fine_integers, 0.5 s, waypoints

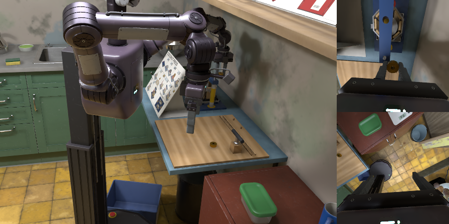R 405 -312 400, 0 0 -100, 0 -100 0, 110. L 443 604 228, 0 0 -100, 90 43 0, 31. Base. Camera 487 -1134 842, -17 87 -46, 98 21 5
40518,-31212,39995,-31403,4,17,11000,44280,60440,22844,16743,26515,-21,3087,0,0,0

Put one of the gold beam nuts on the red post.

40505,-31099,39997,-31409,3,32,11000,33618,76391,24539,14382,27844,42,2091,-11,-12,4
